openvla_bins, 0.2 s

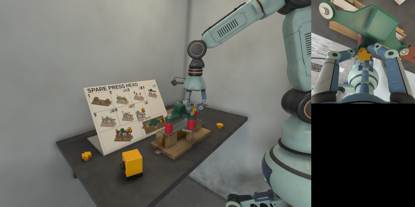R 167 24 685, 0 96 29, 75 -19 63, 29, tips 0 -21 146, 24 6 146, -13 16 146. Base. Camera 391, 1 -96 -29

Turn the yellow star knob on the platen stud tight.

128 128 128 128 128 128 58 128 119 131 140 132 132 120 136 132 128 128 128
